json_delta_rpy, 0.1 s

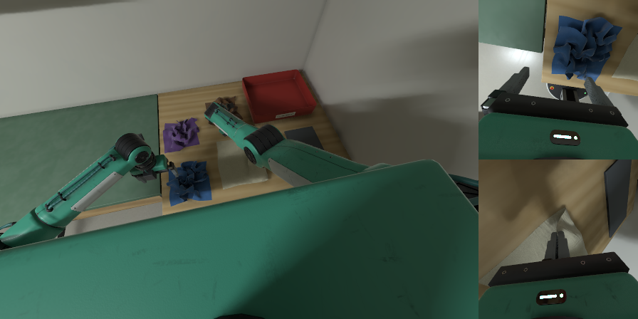R 637 -147 37, -21 -58 -79, -28 -74 62, 2. L 450 225 160, 0 1 -100, 0 -100 -1, 110. Base. Head -12 62. Camera 119 -12 832, 45 -10 -89, -21 -98 0

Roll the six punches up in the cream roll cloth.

{"right": {"position": {"x": 0.1, "y": -0.3, "z": -0.4}}}
